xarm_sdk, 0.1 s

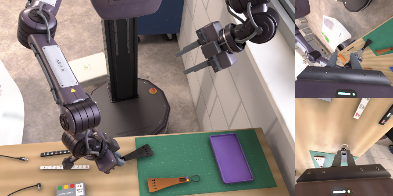R 632 -170 35, -9 46 -88, -98 -19 0, 17. L 551 40 320, -35 -62 -70, 76 24 -60, 40. Camera 1047 -225 836, -60 20 -77, 29 96 3
right.set_servo_cartesian([631.5, -170.0, 35.1, 179.9, 27.8, -79.0])
right.set_gripper_position(129)
left.set_servo_cartesian([550.8, 40.2, 319.6, -139.2, 22.8, 126.3])
left.set_gripper_position(309)

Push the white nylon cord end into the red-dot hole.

right.set_servo_cartesian([631.2, -170.1, 31.6, 179.9, 27.9, -79.0])
right.set_gripper_position(0)
left.set_servo_cartesian([550.8, 40.3, 319.7, -139.2, 22.8, 126.3])
